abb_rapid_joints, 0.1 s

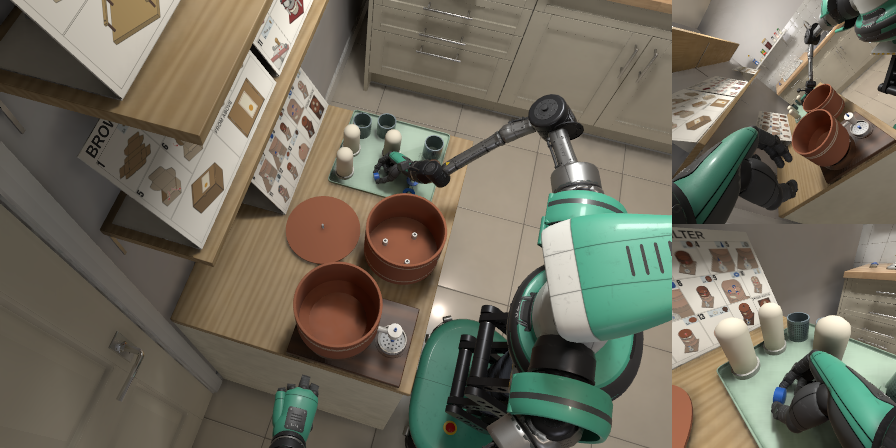R joints 85 76 -119 103 7 -43 159, 525 -415 21, 57 29 -77, 46 -89 0, 8, tips 15 30 124, 16 63 125, 7 44 67, -10 40 60, -21 40 54. L joints 71 44 -10 70 99 -114 -63, 500 332 389, 18 -25 -95, -2 97 -26, 24, tips 15 -27 124, 24 -66 126, 7 -66 125, -10 -41 66, -22 -39 60. Torso joints 308. Base. Camera 382 484 1556, 13 -42 -90, -96 -29 0
T_ROB_R: MoveAbsJ [84.5,76.2,-119.1,103.4,6.7,-43.1,158.8], vmax, fine, tool0;
T_ROB_R: g_MoveTo 8.2;
T_ROB_R: Set_thumb [15.2,30.5,124.0];
T_ROB_R: Set_index [15.5,63.3,125.0];
T_ROB_R: Set_middle [6.8,44.0,67.2];
T_ROB_R: Set_ring [-9.7,39.7,59.8];
T_ROB_R: Set_little [-20.9,39.7,53.8];
T_ROB_L: MoveAbsJ [70.5,44.4,-10.1,70.0,98.8,-114.2,-62.9], vmax, fine, tool0;
T_ROB_L: g_MoveTo 23.8;
T_ROB_L: Set_thumb [15.3,-27.3,124.5];
T_ROB_L: Set_index [24.2,-66.2,125.5];
T_ROB_L: Set_middle [6.5,-66.1,125.3];
T_ROB_L: Set_ring [-9.9,-40.7,66.3];
T_ROB_L: Set_little [-21.5,-38.6,60.0];
Set_torso [307.8];
Set_base [0.0,0.0,0.0];

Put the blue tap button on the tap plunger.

T_ROB_R: MoveAbsJ [85.1,76.9,-118.8,104.2,7.6,-43.3,157.5], vmax, fine, tool0;
T_ROB_R: g_MoveTo 0.0;
T_ROB_R: Set_thumb [16.2,37.1,122.0];
T_ROB_R: Set_index [16.6,57.0,123.0];
T_ROB_R: Set_middle [6.8,44.0,64.2];
T_ROB_R: Set_ring [-9.8,40.2,58.4];
T_ROB_R: Set_little [-20.6,39.8,52.5];
T_ROB_L: g_MoveTo 24.5;
T_ROB_L: Set_thumb [15.4,-27.2,124.5];
T_ROB_L: Set_index [24.2,-66.7,125.5];
T_ROB_L: Set_middle [6.7,-66.8,125.3];
T_ROB_L: Set_ring [-9.9,-40.7,65.8];
T_ROB_L: Set_little [-21.3,-38.6,60.0];
Set_base [0.0,-0.1,0.0];
